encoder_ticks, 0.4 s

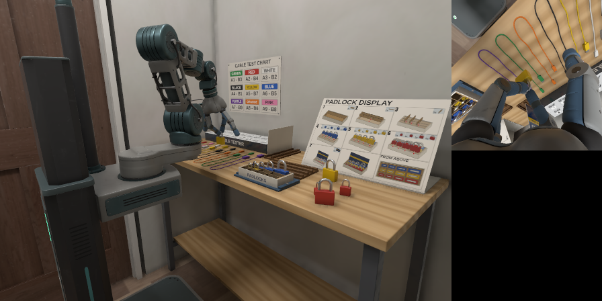R joints 7 -37 -34 145 10 54 14, 445 60 962, 28 4 -96, 95 11 29, 1, tips 0 -10 156, 97 0 155, 0 10 156, -98 0 156. Torso joints 529. Base. Camera -239 -817 1146, 61 75 -24, 77 -64 -4
2126,1628,1656,3694,2167,2661,2209,1,0,-10,156,97,0,155,0,10,156,-98,0,156,529,0,0,2048

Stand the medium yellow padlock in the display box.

2312,1665,1607,3688,2108,2716,2113,0,0,-3,152,98,0,156,0,-2,149,-98,0,155,529,0,0,2048
